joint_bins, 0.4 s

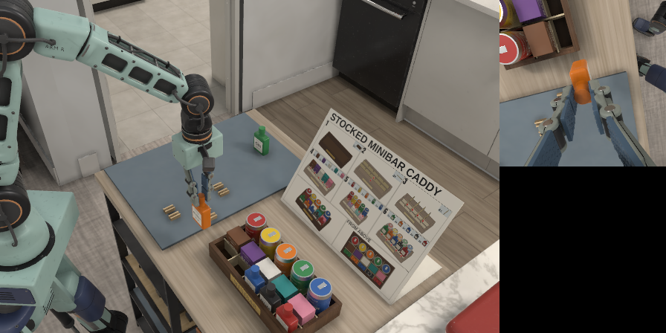R joints -31 13 -11 115 3 53 70, 410 149 1070, -1 0 -100, -79 -62 1, 19. Torso joints 418. Base. Camera 541 -671 1909, -1 74 -67, 100 4 2

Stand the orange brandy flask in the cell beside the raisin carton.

158 148 118 90 134 146 88 17 128 128 128 128
